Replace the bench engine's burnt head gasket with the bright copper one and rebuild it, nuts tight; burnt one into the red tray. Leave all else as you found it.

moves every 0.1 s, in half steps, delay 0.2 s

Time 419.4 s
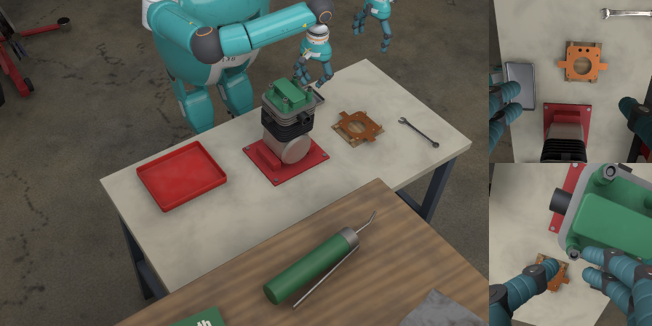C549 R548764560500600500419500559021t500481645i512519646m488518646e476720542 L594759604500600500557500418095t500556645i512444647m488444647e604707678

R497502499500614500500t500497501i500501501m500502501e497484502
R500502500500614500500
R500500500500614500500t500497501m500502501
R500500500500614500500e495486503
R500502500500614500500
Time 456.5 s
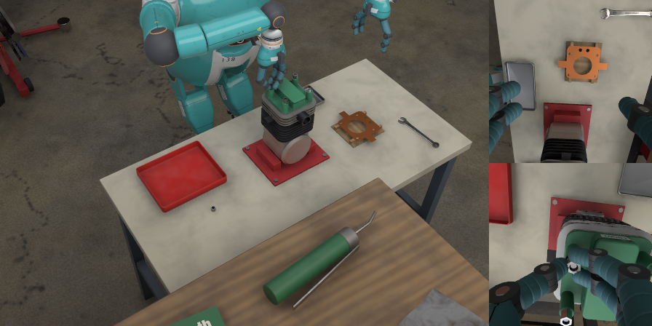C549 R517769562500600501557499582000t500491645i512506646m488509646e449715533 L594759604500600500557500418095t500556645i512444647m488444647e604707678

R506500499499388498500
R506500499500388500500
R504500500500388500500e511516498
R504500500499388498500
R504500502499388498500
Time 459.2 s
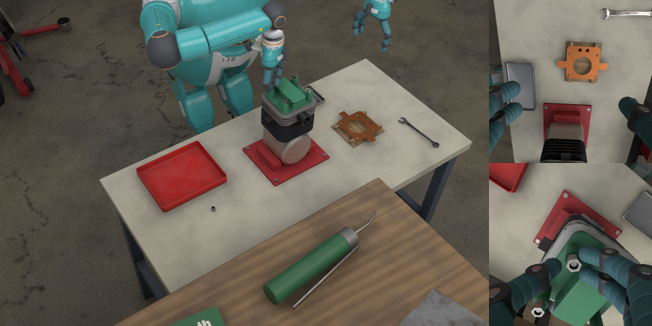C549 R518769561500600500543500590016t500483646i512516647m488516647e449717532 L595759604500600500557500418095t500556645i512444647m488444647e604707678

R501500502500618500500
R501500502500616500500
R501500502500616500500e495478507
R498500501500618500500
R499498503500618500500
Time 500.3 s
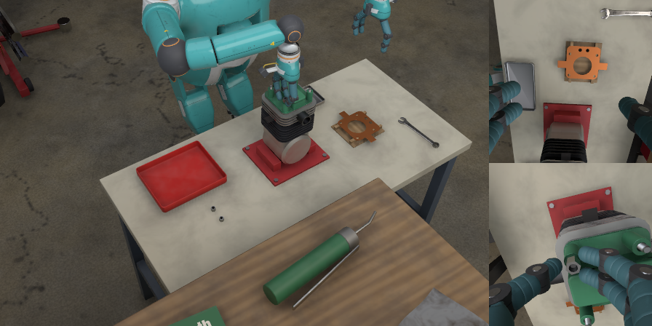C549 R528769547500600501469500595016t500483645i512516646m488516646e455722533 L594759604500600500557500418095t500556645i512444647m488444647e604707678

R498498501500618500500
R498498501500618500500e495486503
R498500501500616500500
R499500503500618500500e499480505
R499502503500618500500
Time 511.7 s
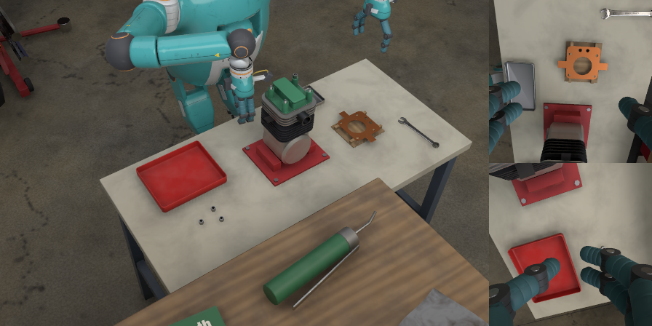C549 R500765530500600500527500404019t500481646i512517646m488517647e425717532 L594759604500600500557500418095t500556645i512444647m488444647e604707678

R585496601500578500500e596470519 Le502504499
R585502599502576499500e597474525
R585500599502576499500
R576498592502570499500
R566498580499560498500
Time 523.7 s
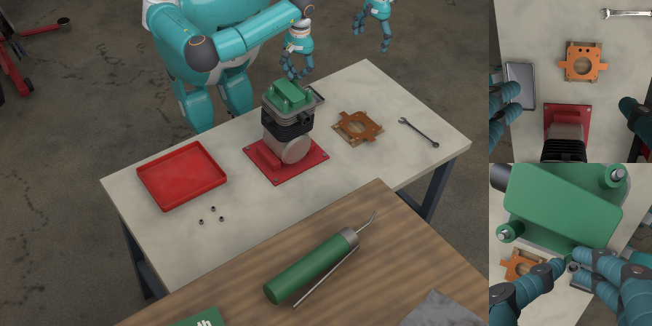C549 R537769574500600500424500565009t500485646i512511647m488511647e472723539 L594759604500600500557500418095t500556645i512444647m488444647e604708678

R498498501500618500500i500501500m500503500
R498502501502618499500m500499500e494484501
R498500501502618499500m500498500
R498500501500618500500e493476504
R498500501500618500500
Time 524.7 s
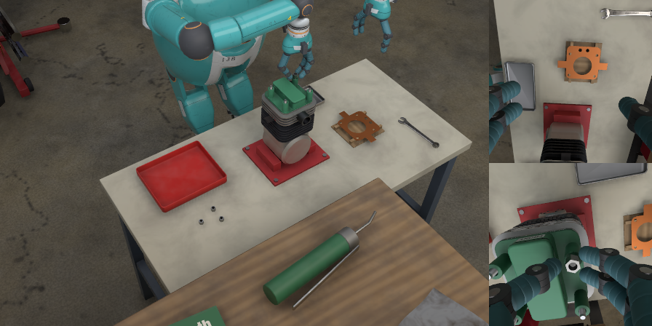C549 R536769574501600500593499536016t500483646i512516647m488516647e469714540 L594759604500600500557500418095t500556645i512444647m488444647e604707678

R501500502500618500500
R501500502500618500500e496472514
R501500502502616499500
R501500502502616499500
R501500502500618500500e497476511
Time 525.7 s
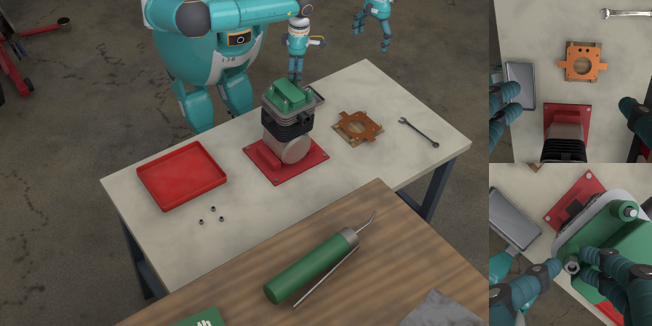C549 R536769575501600500477500403015t500483646i512516647m488516647e468701546 L594759604500600500557500418095t500556645i512444647m488444647e604707678

Rt500505500i500495500m500494500
R500500500500492500500t500501500i500494500m500494500
R500500500500472500500i500499499m500493499
R498502501500436500500t500505498i500496498m500496498e500512493
R498502501500404500500t500511496i500493497m500494497
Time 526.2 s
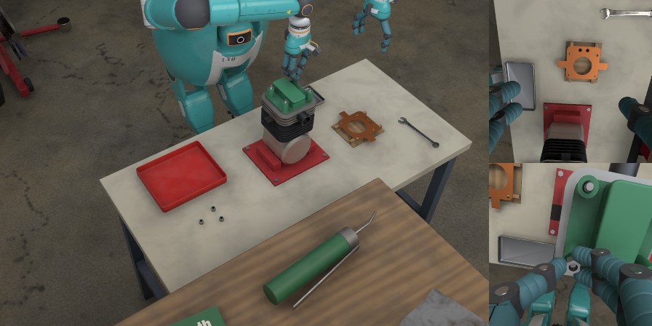C549 R537769575501600500434501425004t500488646i512509647m488510648e468698547 L594759604500600500557500418095t500556645i512444647m488444647e604707678

R498500501498388501500t500514494i500491496m500492496
R499500498500384500500i500491496m500492496e501526486
R498500497500384500500t500513494i500490496m500491496
R498500497499384498500t500513494
R500500496499384498500e500524488
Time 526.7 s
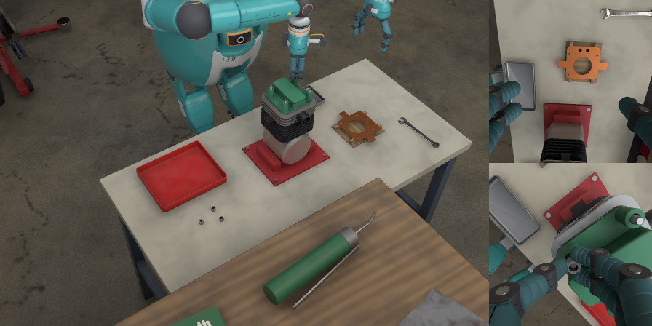C549 R536769575500600501522501402001t500490646i512508646m488508647e468705544 L594759604500600500557500418095t500556645i512444647m488444647e604707678

R500500496500386500500
R500500496498386501500
R502500496500384500500e502522492
R502500496500382500500
R502500496499384498500
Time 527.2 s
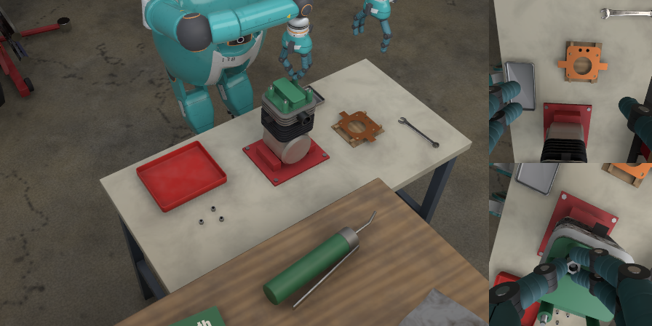C549 R536769575501600500592500462000t500490646i512507647m488507646e468710541 L594759604500600500557500418095t500556645i512444647m488444647e604707678

R502500496499384498500e504518495
R502500496498384501500
R503500498498384501500
R503500498500384500500e505518497
R503500498500384500500
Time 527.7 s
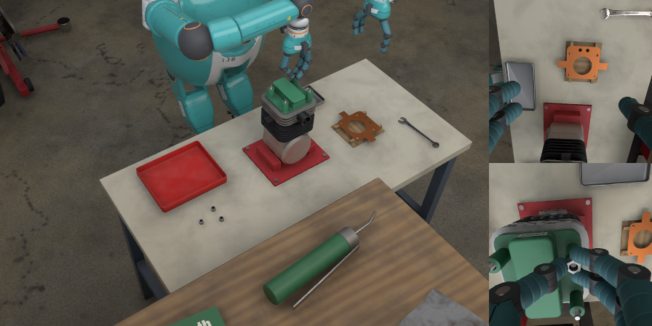C549 R536769574501600500577499563000t500490646i512507647m488507646e469716539 L594759604500600500557500418095t500556645i512444647m488444647e604707678

R503500498500384500500
R503500501500384500500e506516499
R503500501499384498500
R503500501499384498500
R501500502498384501500
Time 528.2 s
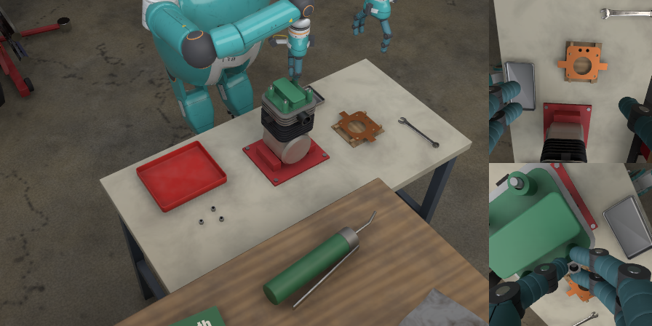C549 R536769574500600501482499598000t500490646i512508647m488507646e471721539 L594759604500600500557500418095t500556645i512444647m488444647e604707678

R501500502498384501500e504512500
R500500500500392500500
R500500500500432500500
hold
R499500498500496500500
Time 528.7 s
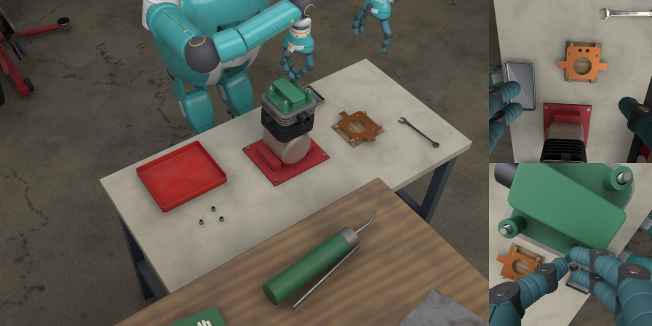C549 R537769574501600501406500533000t500490646i512507647m488507646e472725539 L595759604500600500557500418095t500556645i512444647m488444647e604707678

hold
hold
R499500498500502500500t500510496i500492497m500495498
Rt500503499i500497499m500498499
R499500498500506500500t500499500i500501500m500501500
R499500498500516500500t500498500i500502500m500502500
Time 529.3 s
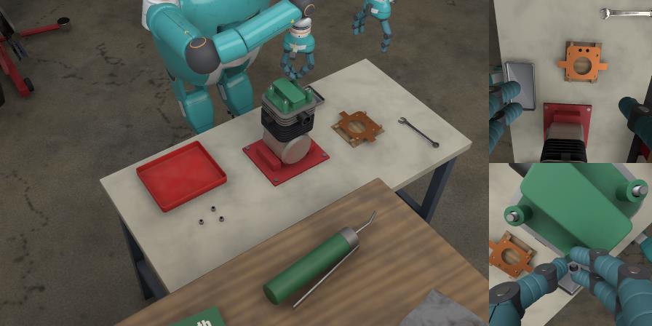C549 R537769574500600501403500523000t500490646i512508647m488507647e473726539 L595759604500600500557500418095t500556645i512444647m488444647e604707678

R499500498500552500500t500497500i500504500m500503500
R498500497500592500500t500496500i500505500m500504500e493484500
R498500497500612500500t500494500i500508500m500507500
R499500498500618500500t500496500i500508500m500507500
R498500501500618500500t500498499i500504499m500506499e494482501
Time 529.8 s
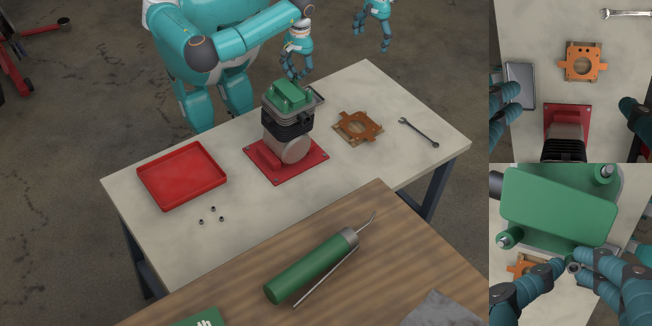C549 R537769574501600500424500565009t500486646i512512647m488512647e472724539 L594759604500600500557500418095t500556645i512444647m488444647e604707678

R498500501500618500500i500501500m500502500
R498500501500618500500i500499500m500499500e492478502
R498500501502616499500
R498500501502616499500
R498502501501618502500e495482503
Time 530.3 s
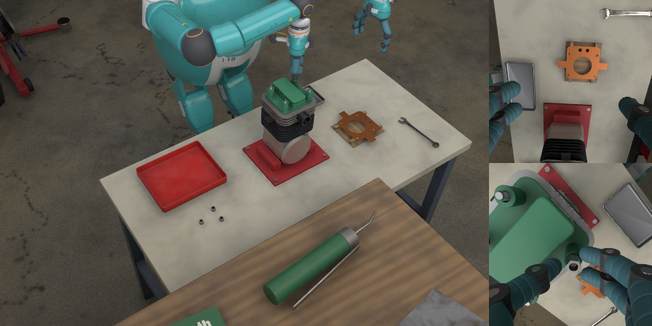C549 R536769574501600500523500597017t500483645i512517647m488517647e470719539 L594759604500600500557500418095t500556645i512444647m488444647e604707678

R498500501500618500500
R501498502500618500500
R499498503502616499500e497478506
R499500503502616499500
R501500502500618500500e498476508
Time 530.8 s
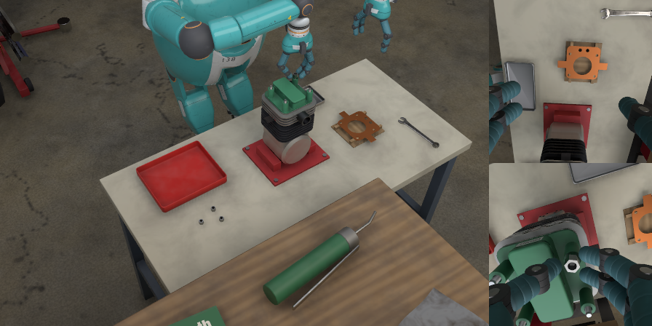C549 R536769574500600500597500526016t500483645i512516647m488516647e469715540 L594759604500600500557500418095t500556645i512444647m488444647e604707678

R501502502501618502500
R501500502500618500500e499474510
R501500502500616500500
R501498502502616499500e494468513
R501502502502618499500
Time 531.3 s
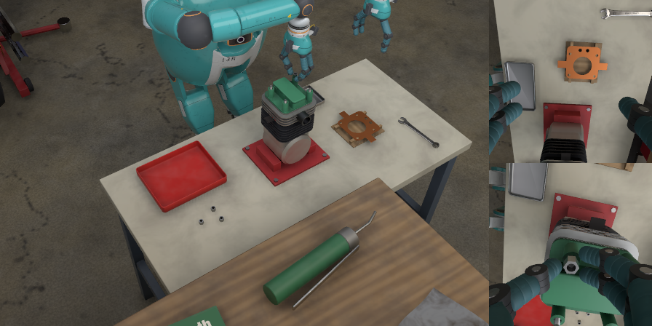C549 R536769575500600500568500427016t500483645i512516647m488516647e468708542 L595759604500600500557500418095t500556645i512444647m488444647e604707678

R503498501500618500500
R503498501500618500500t500503500i500496500m500496500
R502500499500618500500t500504500i500495500m500495500e498470517
R502500499500608500500i500495500m500495500
R502500499500568500500t500504500i500495500m500495500
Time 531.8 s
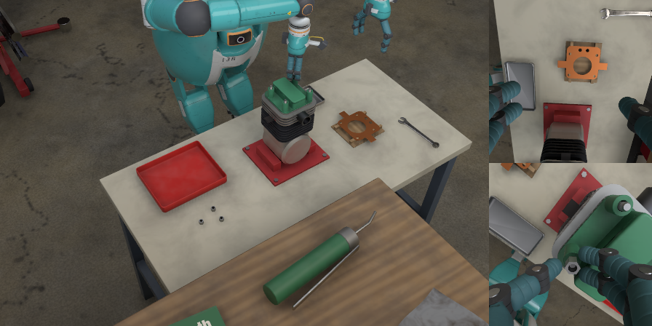C549 R537769575501600500457501410012t500485645i512514647m488514647e468700546 L594759604500600500557500418095t500556645i512444647m488444647e604707678

Rt500504500i500495500m500495500
R500500500500492500500t500504501i500495500m500499500
R500500500500472500500t500499500i500495500
R498500501500442500500t500503499i500498499m500496499
R498500501500414500500t500507496i500495497m500492497
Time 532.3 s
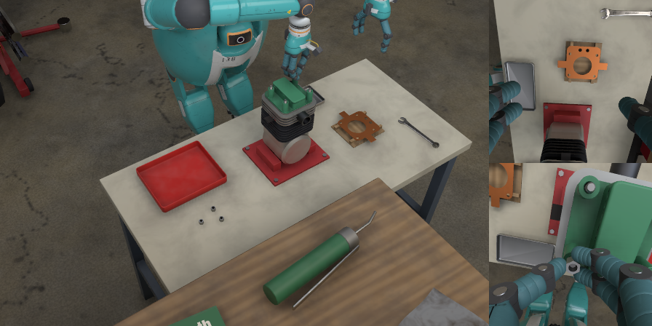C549 R537769575501600500436501423004t500488646i512509647m488511647e468698548 L594759604500600500557500418095t500556645i512444647m488444647e604707678

R498500501500402500500t500510496i500494497m500491497e500520488
R498500501500400500500i500494497
R499500498500400500500i500494497
R499500498500402500500e501520490
R499498498500404500500
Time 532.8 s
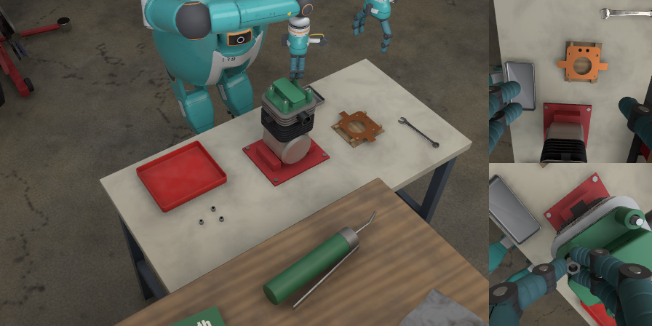C549 R536769575500600501511500401001t500489645i512508646m488508647e468703545 L594759604500600500557500418095t500556645i512444647m488444647e604707678

R499498498499404498500
R499498498499404498500
R500498496500402500500t500510496e501514495
R501498497500402500500t500511495i500493497m500493497
R501498497500404500500t500513494i500492497m500492497
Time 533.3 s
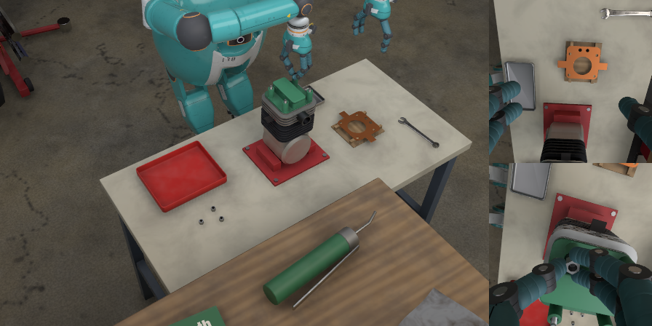C549 R536769575501600500585499447001t500489645i512507646m488508646e468709542 L594759604500600500557500418095t500556645i512444647m488444647e604707678

R501498497500404500500
R501498497497404499500
R502498496499404498500i500491496e503510498
R502498496500402500500
R502498496500402500500
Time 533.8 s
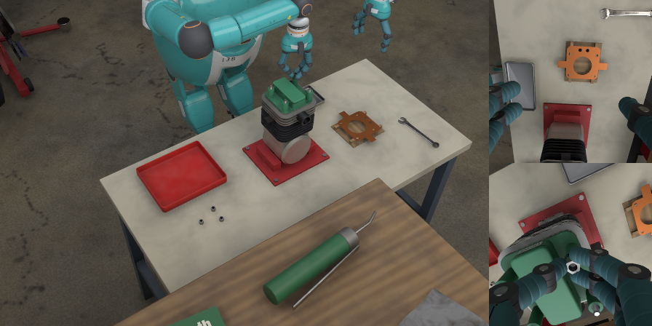C549 R536769574501600500591499541001t500489645i512507646m488507646e469715540 L594759604500600500557500418095t500556645i512444647m488444647e604707678

R503498498500404500500
R502498499498404501500
R502500499498404501500e503512498
R502500499500404500500
R502500499500402500500
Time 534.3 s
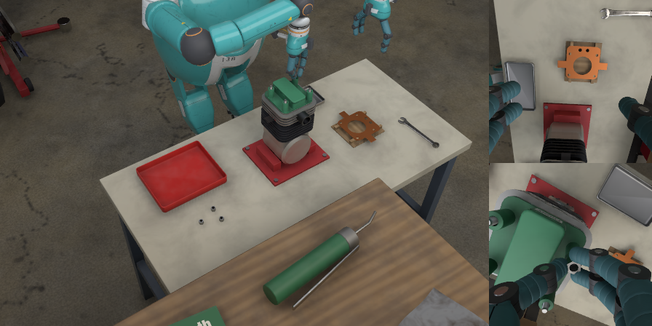C549 R536768574501600500534500594000t500490645i512507646m488507647e470719539 L594759604500600500557500418095t500556645i512444647m488444647e604707678

R503500501500402500500e503514498
R503500501500410500500
R500498500500444500500
R500494500
R500486500500496500500t500510496i500493497m500493497
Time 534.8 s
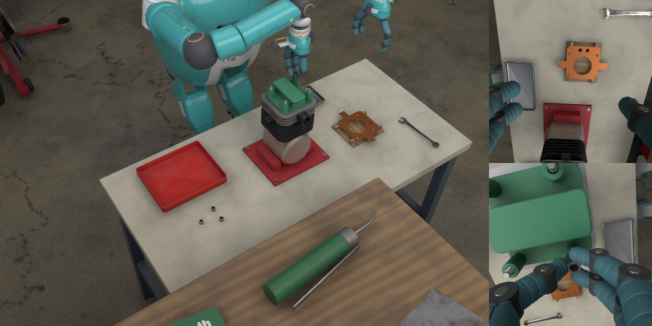C549 R537768574500600501452500588000t500490645i512507646m488507647e471722539 L594759604500600500557500418095t500556645i512444647m488444647e604707678

R500482500t500508497i500494498m500495498
R500480500
R500482500t500508496
R500488500i500493497
hold
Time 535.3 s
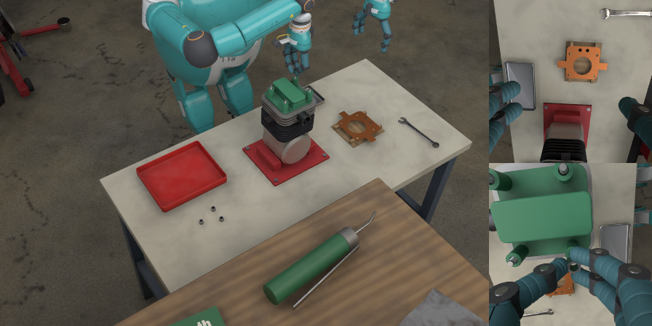C549 R537764574500600501449500586000t500490645i512508647m488508647e472721539 L594759604500600500557500418095t500556645i512444647m488444647e604707678

hold
hold
R491500484499506498500
R481500463500514500500
R465500435500522500500e445496476
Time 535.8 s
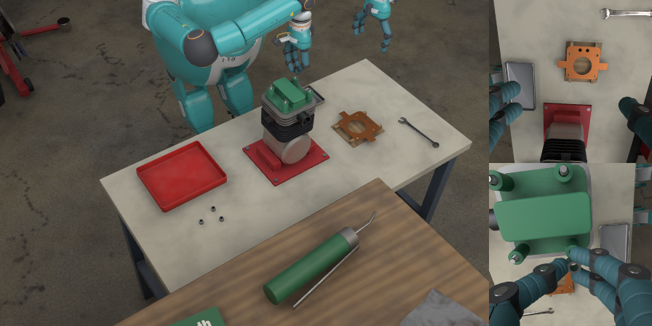C549 R537763574500600501449500586000t500490645i512508647m488508647e472720539 L595759604500600500557500418095t500556645i512444647m488444647e604707678

R454498411500530500500
R445498391500538500500
R439500381501542502500
R437500377500542500500
R437502377498542501500e421502487
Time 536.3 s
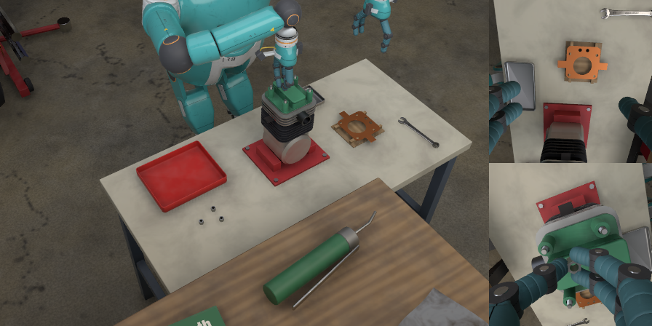C549 R525763552501600501473500596000t500490645i512508647m488508647e457721533 L594759604500600500557500418095t500556645i512444647m488444647e604707678

R439518381498544501500e435506491
R442540386500546500500e440516493
R448568398501546502500m500494497
R455588410500546500500
R461606423498544501500
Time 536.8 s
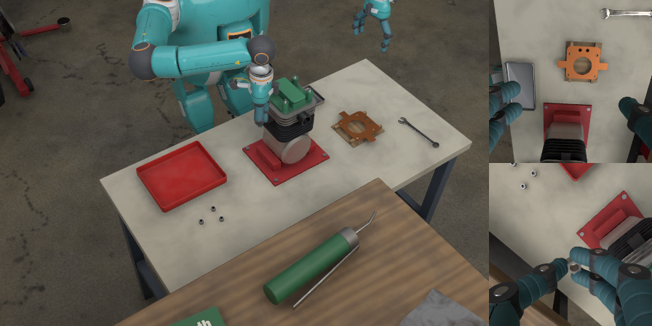C549 R509769520501600501514499599000t500490645i512507647m488508647e437724529 L594759604500600500557500418095t500556645i512444647m488444647e604707678

R464610429498542501500
R465612430500542500500
R465614430500544500500t500509496i500492496e492544498
R467618434500544500500t500510496i500491496m500493497
R471616441497542499500t500511495i500490496m500492497
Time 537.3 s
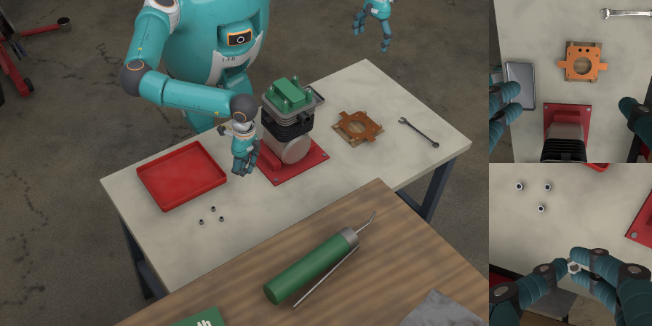C549 R499797499500600501553499585000t500490645i512507647m488508646e430736528 L594759604500600500557500418095t500556645i512444647m488444647e604707678

R477616456497538499500
R484610468500536500500
R491590480500528500500
R496568489498516501500
R497548495497508499500t500509496i500492496m500493497
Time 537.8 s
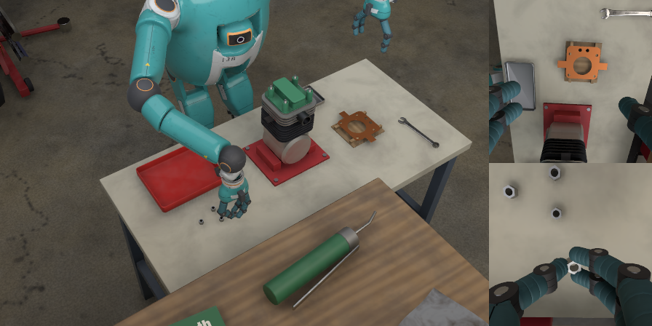C549 R492828486500600501580499561000t500490645i512507646m488507647e432751528 L594759604500600500557500418095t500556645i512444647m488444647e604707678

R499538498t500507497i500494497m500495498e507514500
R500528500500500500500
R503518501t500506498i500495498m500496498
R500508500t500502499i500498499m500498499
Rt500499500i500501500m500501500
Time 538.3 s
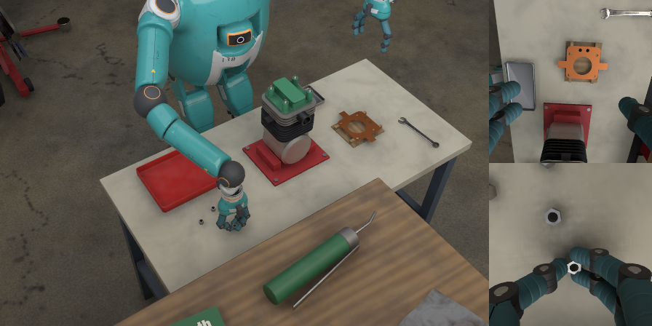C549 R492839485500600500583500556000t500490645i512507646m488508647e435757529 L594759604500600500557500418095t500556645i512444647m488444647e604707678

Rt500498500i500502500m500502500
Rt500497500i500503500m500504500
Rt500496500i500504500m500505500
Rt500489500i500511500m500512500
Rt500488500i500512500m500512500
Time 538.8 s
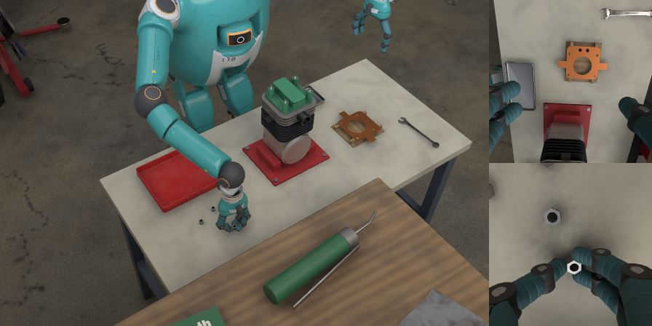C549 R492840485500600500583500556006t500487645i512510646m488510646e436758529 L594759604500600500557500418095t500556645i512444647m488444647e604707678

Rt500488500i500512500m500512500
Rt500492501i500509500
Rt500499501i500503501m500503501
Rt500503500i500497500m500497500
Rt500509498i500491499m500492499
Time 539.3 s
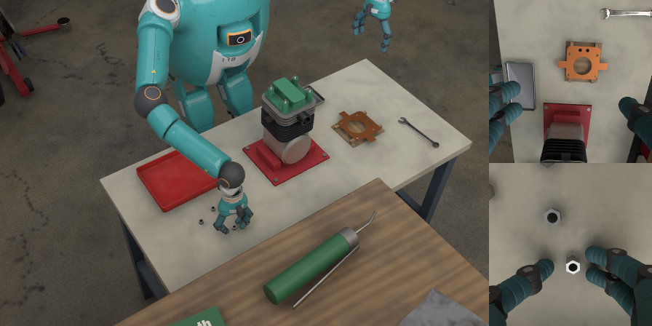C549 R492840485500600500583500556031t500475645i512523646m488523646e436758529 L594759604500600500557500418095t500556645i512444647m488444647e604707678

Rt500513496i500488497m500489497
Rt500511496i500490497m500490497
Rt500508498i500493498m500493498
Rt500493503i500506502m500505502
Rm500507503
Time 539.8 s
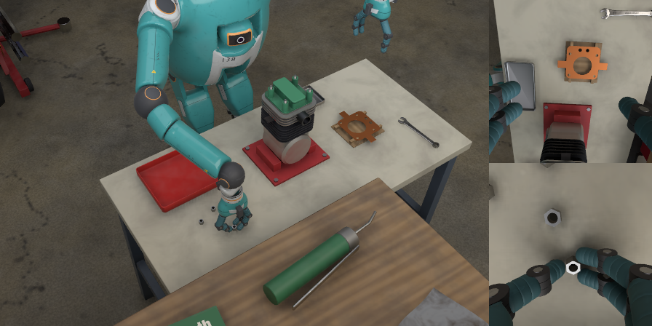C549 R492840485500600500583500556008t500488642i512512644m488513644e436758529 L594759604500600500557500418095t500556645i512444647m488444647e604707678

Rt500491504
R501498502t500492502i500507501m500507501
R502484503t500484501i500513501m500516501
R503464505t500474499i500520500m500521500
R504434507t500482499i500517500m500517500
